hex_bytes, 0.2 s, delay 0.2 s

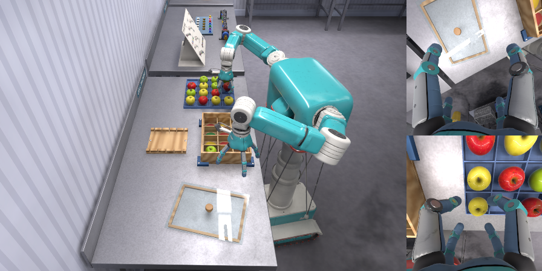R 120 948 1451, -3 100 -2, 72 3 70, 61, tips 0 -37 123, 37 0 123, 0 37 123, -37 0 123. L 121 772 734, 0 100 0, -20 0 98, 126, tips 0 73 123, 73 0 123, 0 -73 123, -73 0 123. Base. Camera 1067, 0 67 74, 100 0 0

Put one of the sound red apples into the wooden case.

95DA007F97DD7FB7FC8498008008008008008008008008008008008007FC8017FE800800800000800800800800800800800800800800800800800800800
